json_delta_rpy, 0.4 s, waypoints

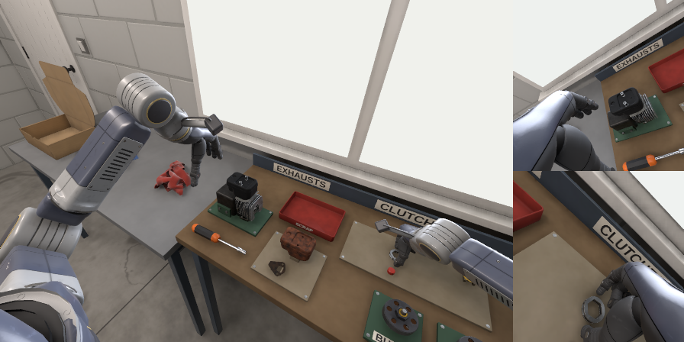R 625 -216 873, 0 0 -100, 99 -11 0, 31, tips 15 15 124, 15 79 125, 6 43 74, -10 40 66, -22 39 59. L 517 304 1126, 0 0 -100, -100 0 0, 96, tips 15 12 123, 21 -106 124, 4 -106 125, -13 -107 122, -28 -104 102. Base. Camera 116 30 1475, 75 27 -61, 34 -94 0

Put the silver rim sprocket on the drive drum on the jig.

{"right": {"position": {"x": 0.4, "y": -0.3, "z": 1.5}, "grip": 0.34, "thumb": {"thumb_x": 0.0, "thumb_y": -0.8, "thumb_z": 0.0}, "index": {"index_x": 0.1, "index_y": 0.7, "index_z": 0.0}, "middle": {"middle_x": -0.2, "middle_y": 0.0, "middle_z": 0.1}, "ring": {"ring_x": 0.0, "ring_y": 0.1, "ring_z": 0.0}, "little": {"little_x": 0.2, "little_y": 0.0, "little_z": 0.1}}, "left": {"position": {"x": 0.0, "y": -0.1, "z": 0.1}, "rotation": {"roll": 0.0, "pitch": -0.1, "yaw": 0.0}}}
